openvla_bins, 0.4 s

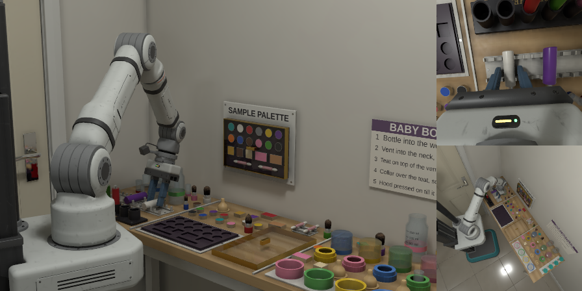R -194 171 2000, -23 97 -5, -73 -14 67, 35. Base. Camera 613, 0 -98 -21

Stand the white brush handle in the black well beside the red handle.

128 128 128 128 128 128 33 128 128 128
